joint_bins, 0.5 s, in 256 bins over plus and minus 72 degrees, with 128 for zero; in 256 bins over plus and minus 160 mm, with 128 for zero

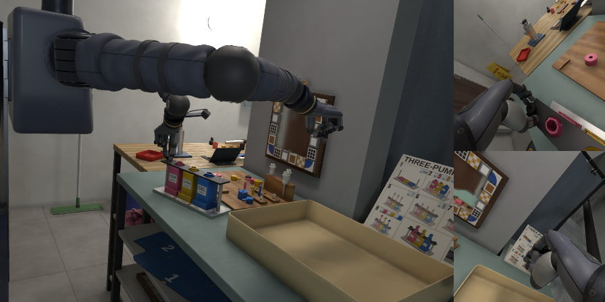R joints 95 62 -98 96 42 -40 61, 688 -332 295, 43 1 -90, 90 -1 43, 0, tips 21 44 80, 18 47 124, 6 44 75, -10 40 66, -22 39 60. L joints 94 17 -114 109 81 -104 172, 433 119 131, 0 0 -100, -18 -98 0, 31, tips 15 -24 125, 24 -70 126, 6 -69 125, -10 -40 66, -21 -39 59. Torso joints 784. Base. Camera -91 -1023 456, 54 81 -22, 84 -53 12

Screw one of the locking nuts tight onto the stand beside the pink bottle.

127 128 128 128 127 128 129 0 128 128 128 128 128 128 128 128 128 128 128 128 128 128 128 132 131 122 141 111 136 109 11 128 120 127 127 134 127 128 132 127 128 128 126 128 128 127 130 128 128 128
